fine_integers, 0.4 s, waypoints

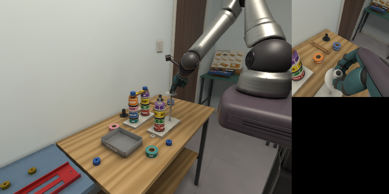R 456 -132 1022, 41 8 -91, 26 -96 3, 17, tips 15 30 124, 23 63 125, 6 61 126, -10 43 56, -22 42 51. Base. Camera 61 599 1283, 59 -73 -35, -78 -63 0
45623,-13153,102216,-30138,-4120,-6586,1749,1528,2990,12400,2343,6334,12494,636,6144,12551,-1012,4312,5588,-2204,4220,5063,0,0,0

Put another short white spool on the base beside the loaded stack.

45690,-13211,89996,-30146,-4107,-6592,254,1587,3959,12130,2325,5951,12391,574,5636,12317,-1024,4335,5577,-2148,4174,5093,1,-4,0
